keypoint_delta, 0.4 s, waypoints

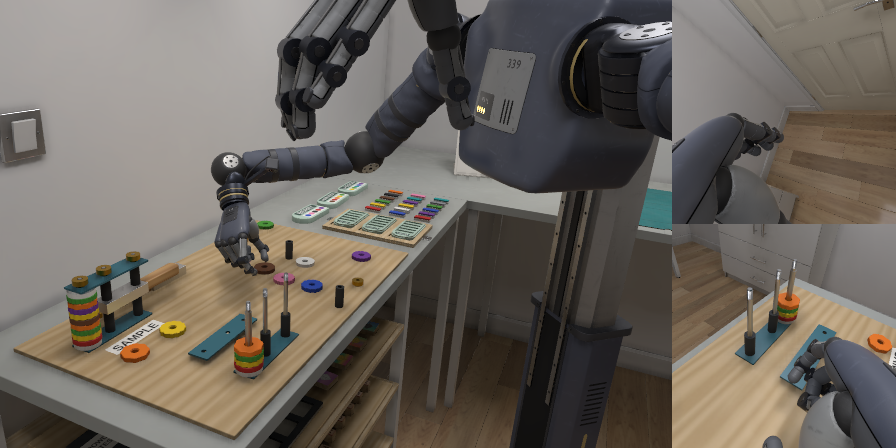R -130 482 1036, 46 88 -10, -20 0 -98, 36, tips 15 12 111, 15 82 113, 6 44 74, -10 40 66, -22 39 59. L 33 61 379, 0 100 0, 96 0 29, 96, tips 15 12 123, 21 -106 124, 4 -106 125, -13 -107 122, -28 -104 102. Camera 1423, 1 35 94, 100 -4 0

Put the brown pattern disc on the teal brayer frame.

R496557666501501473483501487t500500500i500501500m500500499r500500500l500500500 L500500500
